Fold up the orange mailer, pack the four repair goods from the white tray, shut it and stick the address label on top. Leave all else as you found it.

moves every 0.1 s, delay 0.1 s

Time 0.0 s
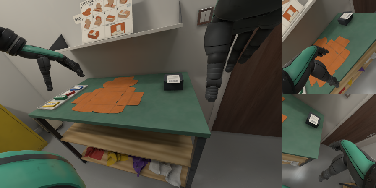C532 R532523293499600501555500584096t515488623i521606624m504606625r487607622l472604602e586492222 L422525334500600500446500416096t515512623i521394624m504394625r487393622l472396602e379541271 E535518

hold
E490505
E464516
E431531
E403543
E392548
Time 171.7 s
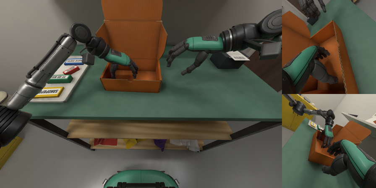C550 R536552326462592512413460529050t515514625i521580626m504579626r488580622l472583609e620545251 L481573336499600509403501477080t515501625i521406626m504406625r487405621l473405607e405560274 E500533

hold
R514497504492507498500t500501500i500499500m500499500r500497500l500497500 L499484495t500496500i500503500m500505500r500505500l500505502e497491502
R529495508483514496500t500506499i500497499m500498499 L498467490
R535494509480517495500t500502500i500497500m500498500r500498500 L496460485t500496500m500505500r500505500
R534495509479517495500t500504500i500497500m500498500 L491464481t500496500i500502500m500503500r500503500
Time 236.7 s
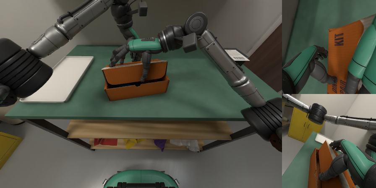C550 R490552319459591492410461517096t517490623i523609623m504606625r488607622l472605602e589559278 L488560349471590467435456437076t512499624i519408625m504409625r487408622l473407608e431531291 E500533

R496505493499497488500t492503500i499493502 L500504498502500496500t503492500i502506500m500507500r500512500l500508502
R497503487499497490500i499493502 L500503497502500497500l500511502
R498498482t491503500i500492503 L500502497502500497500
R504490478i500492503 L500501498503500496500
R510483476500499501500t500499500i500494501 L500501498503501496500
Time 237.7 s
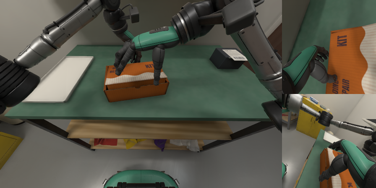C550 R499543304471595490405473516096t514488623i521603625m504606625r488607622l472605602e597552276 L487561347481595477432470433066t515494624i521412625m504416625r487420622l473418610e422536289 E500533

L500502500
hold
R500499500e495508501
Re487517502
Re482522503
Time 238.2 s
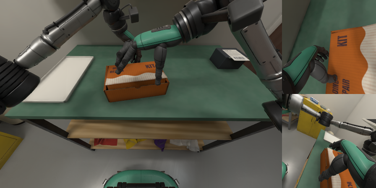C550 R499543303471595490405473516096t514488623i521606624m504606625r488607622l472605602e596553276 L488561347481595476432470433066t515495624i521413625m504416625r487420622l473418610e422536289 E500533

R500500500t501501500i500499500m500499500r500499500l500499501e480523502
R513498500501508498500t501506501i500493501m500493500r500493500l500495503e497514495 L499493502501501499500
R530496501502518496500t500511501i500489501m500488500r500488500l500491505e522501485 L499480504501503498500
R541495500503524495500t500515501i500492500m500488500r500488500l501492504e535493479 L500474499502509496500t500502500i500500501m500497500r500493500l500494500
R544495500503525494500t500513500i500495498m500488500r500488500l501490504 L500479491503517493500t500506500i500495500m500493500r500488500l500492499
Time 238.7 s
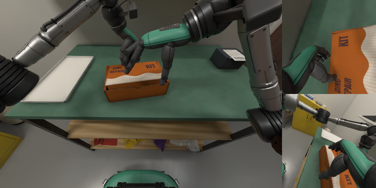C550 R506542304473596494407476528088t515495624i521596627m504599625r488599622l472600605e594561273 L487558348482596477430471435062t515492624i521414625m504416625r487420622l473418610e423534289 E500533

R542496501502525494500t500512500i500493499m500488500r500488500l500489503 L498484487503522491500i500495500m500493500l500493498
R541496502502525494500t500513500i500490500m500488500r500488500l500490502 L497488486503524490500l500495498
R545497504502524495500t500513500i500488500m500488500r500488500l500489500 L498489483503524490500
R548498506503523495500t500510500i500489500m500488500r500488500l500489500 L500489480503523490500
R549501509503520497500t500509500i500488500m500488500r500488500l500489500 L504491470503518492500
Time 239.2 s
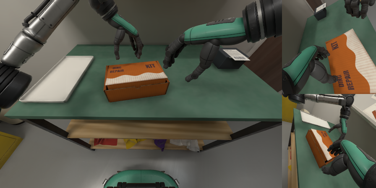C550 R530540305484598510428481567050t515516624i521582626m504580626r488580622l473582609e612554259 L487549342491599488407488466074t515498624i521409625m504408625r487408622l473410609e418536287 E500533

R549504513503517499500t500508500i500488500m500495500r500495500l500495500 L508495459502513495500e484509492
R548506515502514499500t500502500i500494500m500495500r500495500l500495500e517498461 L511500454500507498500e484508491
R548506517503511500500t500503500i500496500l500496500e509505468 L512505455
R548507518503510500500t500505499i500496499m500497499e503514475 L509513468
R548508518503511500500t500501500i500498500m500499500l500499500e498519483 L505521484
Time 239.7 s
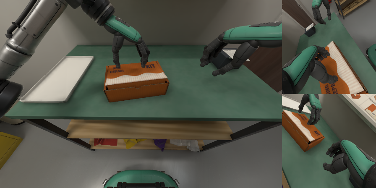C550 R557542313490598519451478585028t515525625i521568626m504568626r488568622l472570609e623552238 L492547321498600493401497487074t515498624i521409625m504408625r487408622l473409608e410542283 E500533

R547507519503511501500t500501500 L501520495
R547508518503511501500 L500516499
R548507518503511500500 L500511500
R548507518503511500500 L500511500
R547507518503511500500 L500511500
